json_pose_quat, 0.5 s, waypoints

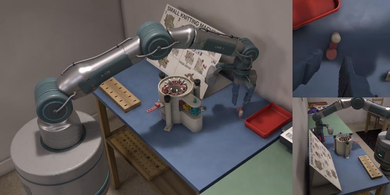R 702 -254 61, -6 5 -100, -77 63 8, 31. Base. Camera -309 -1098 1160, 43 64 -63, 79 -61 -8
{"arm": {"position": [0.702, -0.254, 0.061], "rotation": [0.018, 0.427, -0.903, -0.038], "gripper": 0.031}, "base": [0.000, 0.000, 0.000]}

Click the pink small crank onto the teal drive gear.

{"arm": {"position": [0.707, -0.257, 0.013], "rotation": [0.016, 0.437, -0.899, -0.034]}}
